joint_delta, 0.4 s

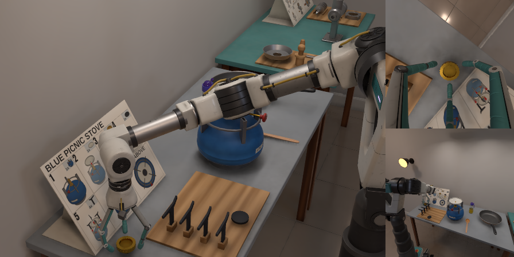R joints 63 7 -70 40 -119 80 -136, 649 -5 39, -1 0 -100, 97 -22 -1, 75, tips 0 -44 199, 38 22 200, -38 22 199. Torso joints 429. Base. Camera 309 1016 1089, 12 -84 -53, -99 -15 1

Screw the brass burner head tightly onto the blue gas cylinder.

R495500498496498488498495t500504500i497498500m504498500 B500500500
